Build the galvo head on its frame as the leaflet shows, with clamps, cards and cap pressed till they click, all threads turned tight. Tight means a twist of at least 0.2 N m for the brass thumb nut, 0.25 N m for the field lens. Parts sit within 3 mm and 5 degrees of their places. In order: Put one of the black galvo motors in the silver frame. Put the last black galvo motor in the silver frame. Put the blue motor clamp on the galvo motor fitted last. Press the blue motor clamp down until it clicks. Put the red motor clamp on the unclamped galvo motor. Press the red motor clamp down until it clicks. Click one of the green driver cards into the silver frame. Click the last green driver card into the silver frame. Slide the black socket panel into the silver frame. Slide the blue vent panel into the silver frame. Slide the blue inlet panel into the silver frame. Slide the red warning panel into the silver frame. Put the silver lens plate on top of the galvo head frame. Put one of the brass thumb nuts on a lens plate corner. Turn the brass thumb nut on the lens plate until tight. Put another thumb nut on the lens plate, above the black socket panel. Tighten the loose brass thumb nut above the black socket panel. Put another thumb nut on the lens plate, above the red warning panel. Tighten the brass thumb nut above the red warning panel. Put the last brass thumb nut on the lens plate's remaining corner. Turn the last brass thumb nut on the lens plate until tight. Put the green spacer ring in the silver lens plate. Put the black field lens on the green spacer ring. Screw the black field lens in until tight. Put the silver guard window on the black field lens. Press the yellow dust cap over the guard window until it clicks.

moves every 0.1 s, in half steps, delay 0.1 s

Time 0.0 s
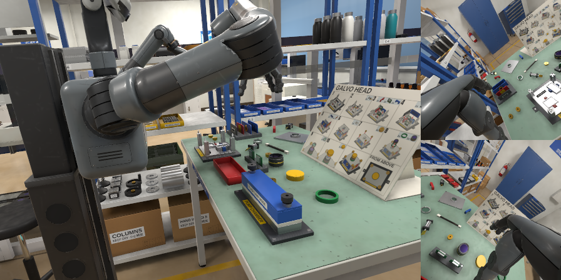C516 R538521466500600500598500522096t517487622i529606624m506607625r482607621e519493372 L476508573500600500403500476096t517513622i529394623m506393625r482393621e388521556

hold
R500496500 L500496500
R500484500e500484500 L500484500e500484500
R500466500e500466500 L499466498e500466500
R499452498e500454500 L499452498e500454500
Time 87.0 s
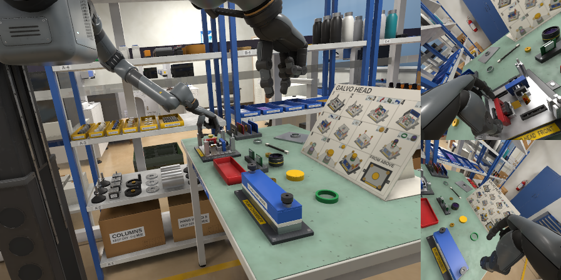C516 R534512382500600500581500558023t517519624i526573625m506544575r487540567e445447313 L494573537499600501407500463028t517485624i526425625m506456575r487460567e394484552

Lt500503500i500502500
Lt500494499i499510498m500500499r500500499
Lt500499500i500501500m500499500r500500501
Lt500495500m500499500r500500501
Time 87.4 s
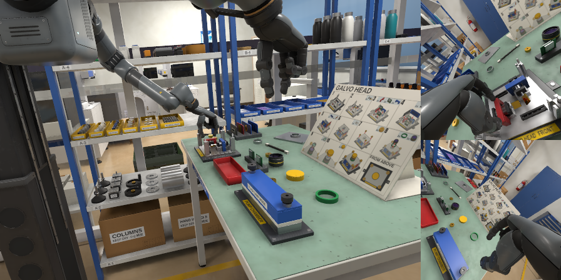C516 R534512382500600500581500558023t517519624i526573625m506544575r487540567e445447313 L494573537499600501407500463019t517481623i525433624m506456575r487460566e394484552

Lm500500501r500500501
hold
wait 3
L500502500
hold
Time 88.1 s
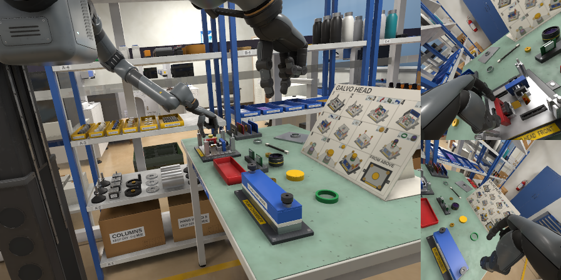C516 R534512382500600500581500558023t517519624i526573625m506544575r487540567e445447313 L494573537499600501407500463018t517478624i526430625m506456575r487460567e394484552

L500504500
L500506500
L500510500
L500514500
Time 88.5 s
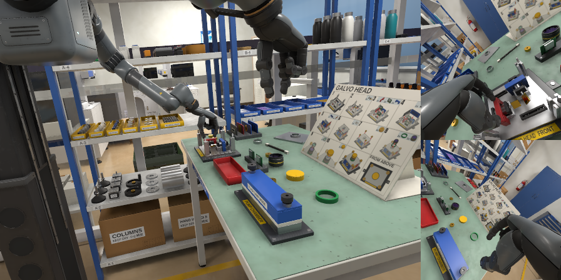C516 R534512382500600500581500558023t517519624i526573625m506544575r487540567e445447313 L494574537499600501407500463018t517478624i526430625m506456575r487460567e394485552

L500516500
L498524501
L496528501
L496532501
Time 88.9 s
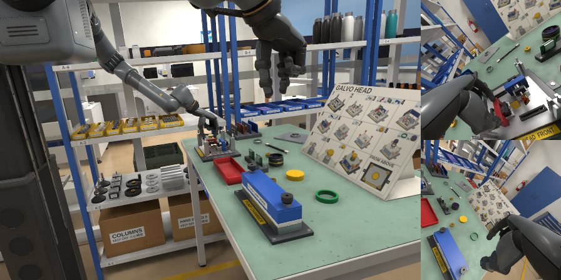C516 R533512382500600500581500558023t517519624i526573625m506544575r487540567e445447313 L494575537501600501407501463019t516479624i525431625m506456575r487460567e395486551

Lt501497500i500497501
L496532501
L494532502501500502500t501496500
Lt501495500i500496501
Li500495501
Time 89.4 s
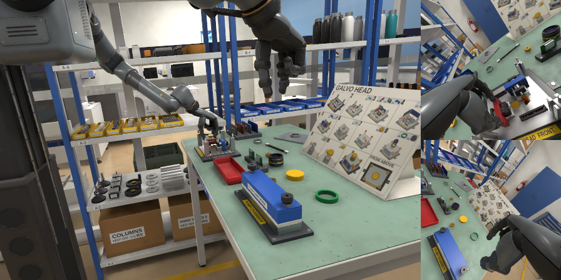C516 R533512382500600500581500558023t517519624i526573625m506544575r487540567e445447313 L494575537500600501407501463019t516480624i525432625m506456575r487460567e395486551

L496524501t502501500i501489501
L496512501t502502500i501487500
L496500501t502504500i501487500e497490505
L499490503t501504500i501487500
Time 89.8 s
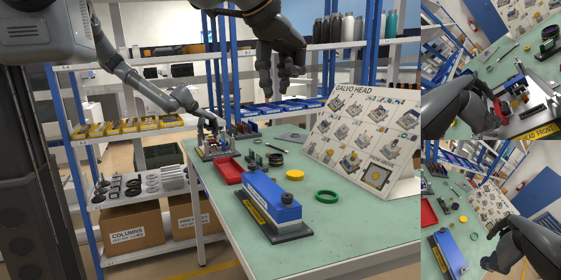C516 R533512382500600500581500558023t517519624i526573625m506544575r487540567e445447313 L494575537500600501407500463021t517480624i526428624m506456575r487460567e394486551

L503478501t499503500
L499472498i500503500
L497476499i499506501
hold
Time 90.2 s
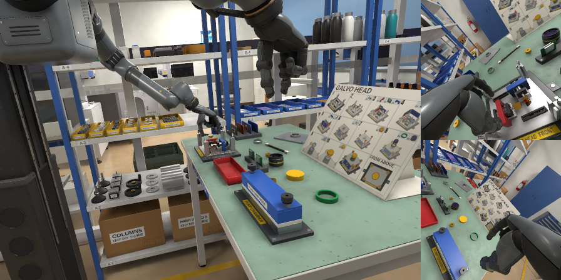C516 R534512382500600500581500558023t517519624i526573625m506544575r487540567e445447313 L494571537500600501407500463030t517483624i527418624m506456575r487460567e394483553

L500498500i500503500
hold
hold
L500500500t500501500i500499500
